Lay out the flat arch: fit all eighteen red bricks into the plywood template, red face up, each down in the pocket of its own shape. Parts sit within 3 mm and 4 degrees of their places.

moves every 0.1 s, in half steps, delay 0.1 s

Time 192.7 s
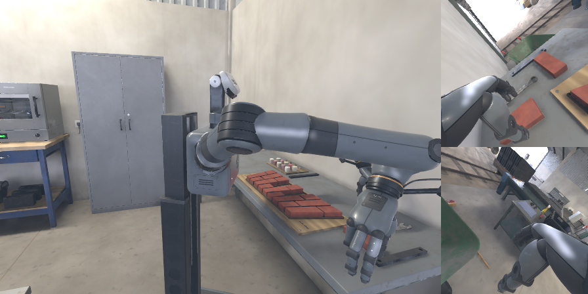C513 R576583346499600500421499439083t517497624i528596625m506597625r487540567e511521361 L666615482498600500469500595069t517496624i527411625m506410625r487460567e586551551

L518530498501498496500
hold
hold
hold
L501518504500496500500t500498500i500502500m500502500
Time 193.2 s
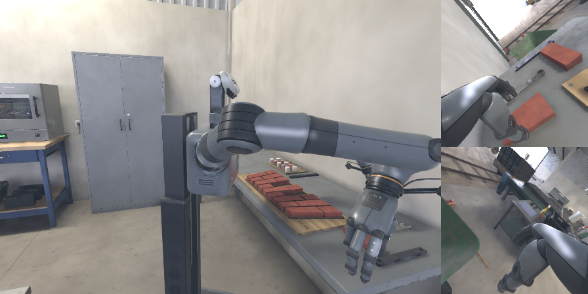C513 R576583346499600500421499439083t517497624i528596625m506597625r487540567e511521361 L671621481500600500467500594069t517496624i527411625m506410625r487460567e588556544

L503538508
L503542508500498500500t500491500i500505500m500504499r500500498
L501534504500498500500t500497500m500504500r500501500
L500518500t500496500m500503500r500501500
Lt500490499i499507500m500507499r500500498
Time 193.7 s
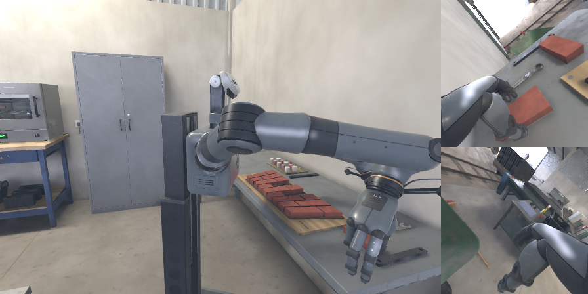C513 R576583346499600500421499439083t517497624i528596625m506597625r487540567e511521361 L672628482500600500465500594060t517490624i527415625m506414624r487460566e588560543

Lt500501500i500500501m500501500r500499501
Lt500502500i500499500m500499500
Lt500505500r500500502
hold
L499500503t500501500
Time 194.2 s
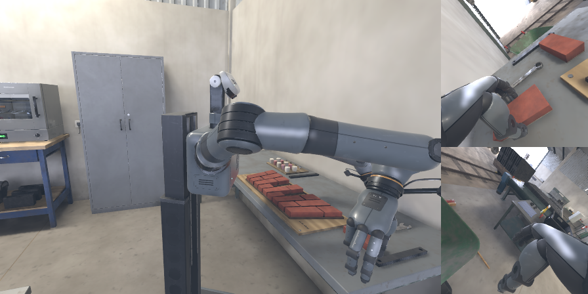C513 R576583346499600500421499439083t517497624i528596625m506597625r487540567e511521361 L672629482500600500464500593058t517490624i527416625m506416624r487459567e588560543

hold
hold
hold
Lt500494500i499506500m500506500
Lt500495500m500507500
Li500502500m500502500r500500499
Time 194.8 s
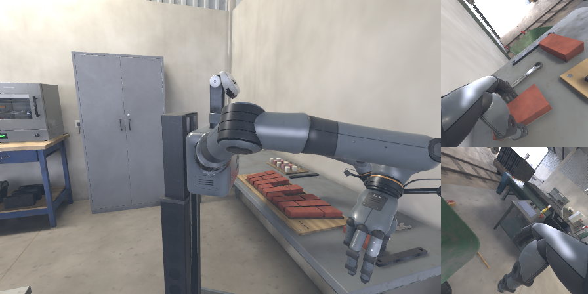C513 R576583346499600500421499439083t517497624i528596625m506597625r487540567e511521361 L672629482500600500465500593056t517489624i527417625m506417625r487460567e588560543

Lt501491499i500503500m500502499r500500497
Lt501484498i500506499m500505498
Lt501484498i500507499m500507498r500500497
L500500500t501482497i499511499m500511498r500500497
Lr500500497
Li499511499r500500497
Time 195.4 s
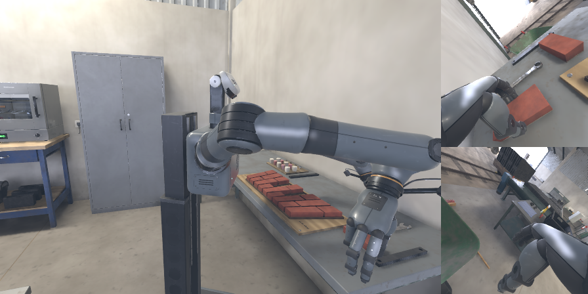C513 R576583346499600500421499439083t517497624i528596625m506597625r487540567e511521361 L672629482500600500465500593050t517486623i527418624m506419624r487460563e588560543

Lr500500497
hold
L500484500r500499497
L500458500e499470509
L494434494499488498500
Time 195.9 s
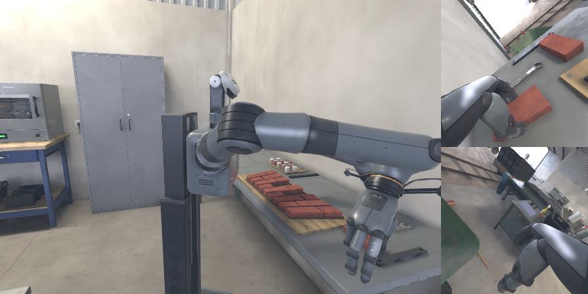C513 R576583346499600500421499439083t517497624i528596625m506597625r487540567e511521361 L671629482500600500465499594050t517486623i527419624m506420624r487459559e588560543

L478424484499468498500t501481497r500499499
L463440477500452500500e485422549
L459462474500446500500e484416529
L461480473499446503500e487432511
L461488473499444503500e491470511
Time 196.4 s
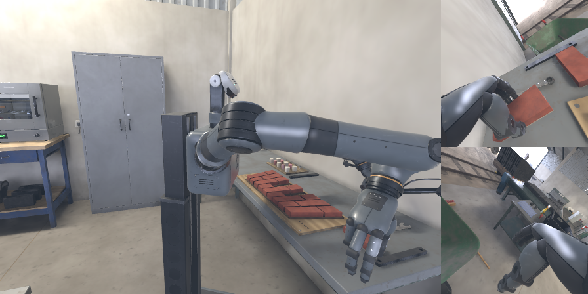C513 R576583346499600500421499439083t517497624i528596625m506597625r487540567e511520361 L666614478501600501437500578050t516486623i527419624m506420624r487458557e585542553

L461492473499442503500e497500510
L461492471498440501500e502508499
L457490468499436498500e507504483
L456492464499432498500e512502466
L456494464500430500500e515500451
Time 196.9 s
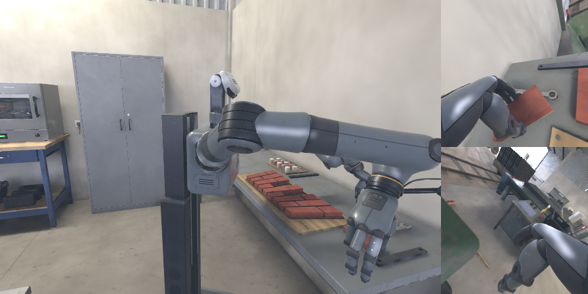C513 R576583347499600500421499439083t517497624i528596625m506597625r487540567e511520361 L655612471500600501406500533050t516486623i527419624m506420624r487458557e584539553

L454496465500430500500e515500440
L455498467500432500500e514498430
L457498468501436502500
L463496472503442501500
L469496479503454501500
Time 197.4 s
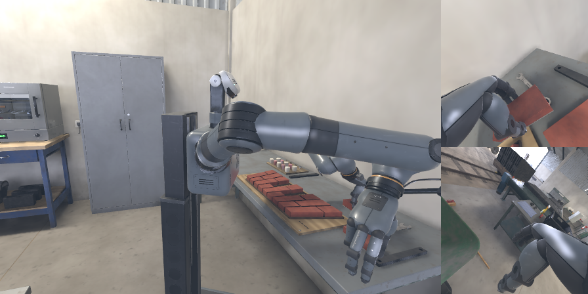C513 R576583346499600500421499439083t517497624i528596625m506597625r487540567e511520361 L643612461500600500404500471050t516486623i527419624m506420624r487458557e588539538

L478496484501466502500
L486498490500480500500
L494498496500492500500t503481497r500499499
L498496501
hold
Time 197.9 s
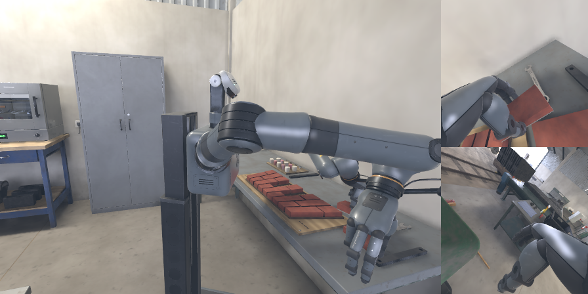C513 R576583346499600500421499439083t517497624i528596625m506597625r487540567e511520361 L638612457500600500416500446050t516486623i527419624m506420624r486458557e589541529

hold
B500500503
B498500512
B496500524
R499498504 L499496504 B495500537
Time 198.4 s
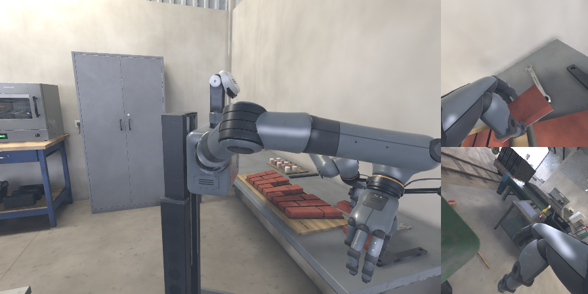C513 R577583347499600500422499438083t517497624i528596625m506597625r487540567e512520361 L638612459500600500416500445050t517486623i527419624m506420624r486457556e588541530

L498496507 B493500548
R502498506 L500498506 B491500557
B490499563
B490499569
L496496501t500481497m500509499 B489499575
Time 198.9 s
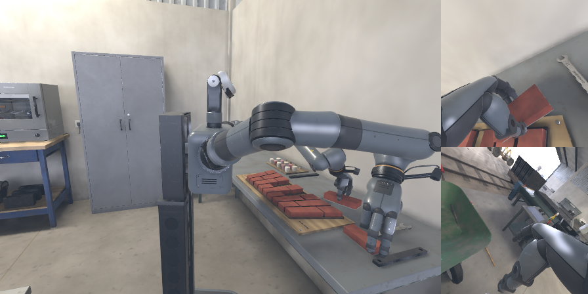C513 R597583368499600500434499425083t517497624i528596625m506597625r487540567e530520369 L636612489500600500428500431050t517486623i527419624m506420624r486457556e573541549

L499496503 B488499578
R499498503 L499496503500498500500 B488499579
B488499578
B489499575
B489499571
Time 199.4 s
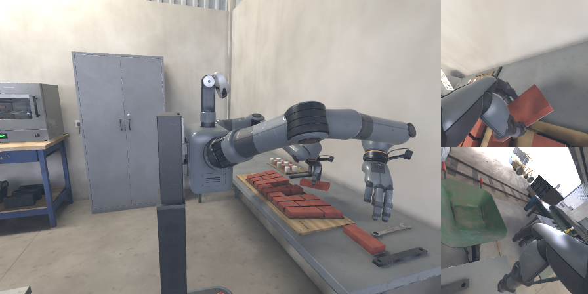C513 R618583406499600499459499409083t517497624i528596625m506597625r487540567e554520388 L621612533500600500451500413050t516486623i527419624m506419625r486457556e544541573

B490499564
B491499556
R499498496 B493499547
L501496496 B495499537
B496500525
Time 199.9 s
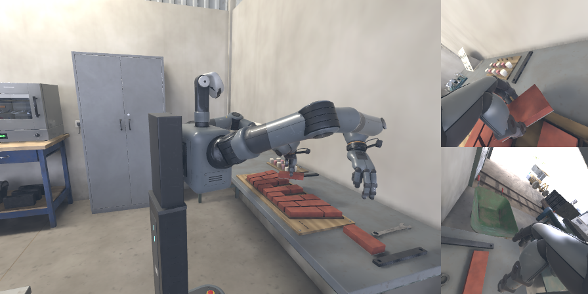C513 R627583440499600499481499402083t517497624i528596625m506597625r487540567e569520407 L600612564500600500473500404050t516486623i527419624m506419625r486457556e516541585

R499502496 Lt503481497 B498500513
R498500494 L502496495
hold
L499496498500502500500
hold
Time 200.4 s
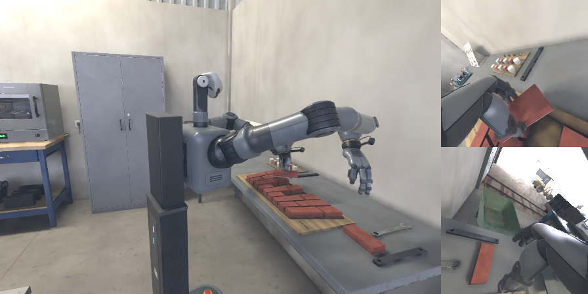C513 R628583446499600499486499401083t517497624i528596625m506597625r487540567e571520411 L596612570500600500477500403050t517486623i527419624m506420625r486457556e511541586

hold
hold
R499500498
hold
hold
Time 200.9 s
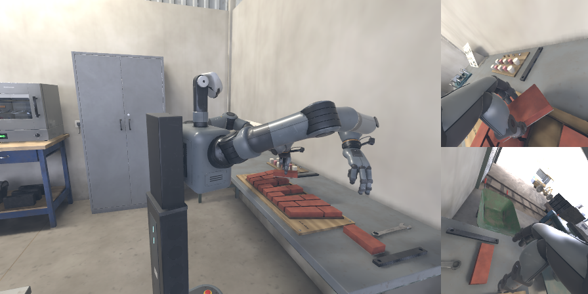C513 R628583446499600499486499401083t517497624i528596625m506597625r487540567e571520411 L595612570500600500476500403050t517486623i527419624m506420625r486457556e510541587

hold
L494496489500486500500
L488496477500470500500
L486498465500458500500
L485500461500450500500
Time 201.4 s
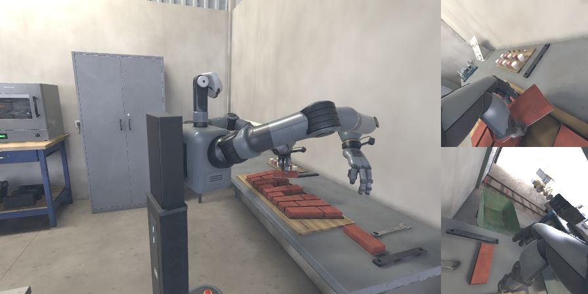C513 R628583446499600499486499401083t517497624i528596625m506597625r487540567e571520411 L594612567500600500491500400050t517486623i527419624m506420625r486457556e512542584

L483504462500448500500
L484508465500452500500e530502458
L487516473501462502500e524490460
L490516482500474500500e518488471
L494510489500486500500e507494485
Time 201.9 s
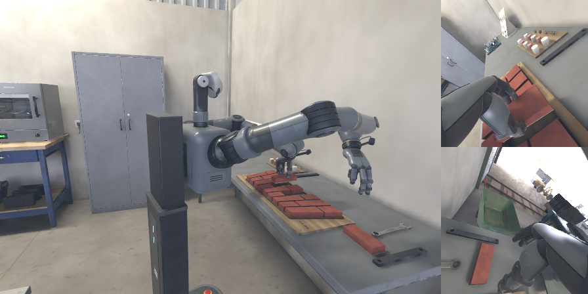C513 R628583446500600499486499401083t517497624i528596625m506597625r487540567e571520411 L590615558500600500533500406050t517486623i527419624m506420625r486457556e520544574

L497502497e506498492
hold
Lt501481497
L500498500
L497508499501502502500
L495520498501504504500
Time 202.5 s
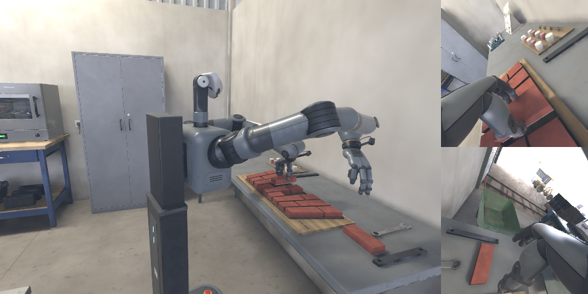C513 R628583446499600499486499401083t517497624i528596625m506597625r487540567e571520411 L590617557500600500537500407050t517486623i527419624m506420625r486457556e521543572

L497524497
L499524498t501486498i500507499m500507498
L497518499t500495500i500503500m500502500
L497508499t500501500i500499500m500499500
L500500500t500501500i500499500m500499500
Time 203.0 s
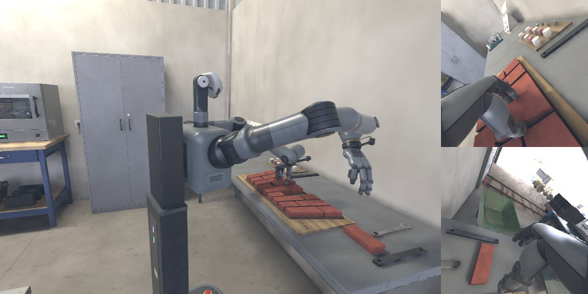C513 R628583446499600499486499401083t517497624i528596625m506597625r487540567e571520411 L589623556498600501535501406051t517487623i527419624m506419625r486457556e522547571

Lt500502500i500498500m500498500
Lt500505500i500496500m500496500r500502504
Lt500504500i500497500r500501505
Lr500501505
Lr500501506
